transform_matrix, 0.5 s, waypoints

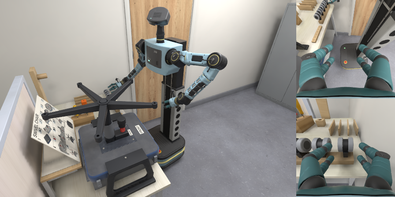R 299 -563 734, 94 -14 -31, -15 -99 0, 62, tips 19 -39 131, 19 39 131, -19 39 131, -19 -39 131. L 145 229 905, -5 -80 -60, -100 7 0, 59, tips 19 38 131, 19 -37 131, -19 -37 131, -19 37 131. Base. Camera 894 1055 1635, -48 -70 -52, -82 57 -2
right matrix: 0.304 -0.147 0.941 0.299 -0.048 -0.989 -0.139 -0.563 0.951 -0.003 -0.308 0.734; gripper: 0.062; thumb: 0.019 -0.039 0.131; index: 0.019 0.039 0.131; middle: -0.019 0.039 0.131; ring: -0.019 -0.039 0.131
left matrix: -0.043 -0.998 -0.053 0.145 -0.600 0.068 -0.797 0.229 0.799 -0.003 -0.601 0.905; gripper: 0.059; thumb: 0.019 0.038 0.131; index: 0.019 -0.037 0.131; middle: -0.019 -0.037 0.131; ring: -0.019 0.037 0.131
base: 0.000 0.000 0.000

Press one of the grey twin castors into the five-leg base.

right matrix: 0.304 -0.156 0.940 0.345 -0.051 -0.988 -0.148 -0.569 0.951 -0.003 -0.308 0.715; gripper: 0.063; index: 0.019 0.040 0.131
left matrix: -0.041 -0.998 -0.054 0.146 -0.600 0.068 -0.797 0.229 0.799 0.000 -0.601 0.905; gripper: 0.060; index: 0.019 -0.038 0.131; middle: -0.019 -0.038 0.131; ring: -0.019 0.038 0.131
